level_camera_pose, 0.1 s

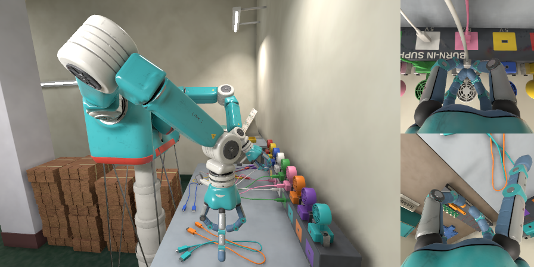R 40 333 446, -1 100 0, 99 1 -13, 13, tips 0 -13 111, 90 0 114, 0 13 111, -92 0 112. L 308 357 923, 70 70 -10, -40 51 77, 6, tips 0 13 121, 14 0 121, 0 -6 117, -5 0 117. Base. Camera 465, -1 19 98, 100 5 0
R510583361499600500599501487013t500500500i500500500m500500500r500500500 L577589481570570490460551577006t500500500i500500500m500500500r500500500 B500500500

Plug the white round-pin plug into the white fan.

Rt500501500i504500497r497500497 L579589480570570490460550577000t500486492i477499485m500513492r512500492
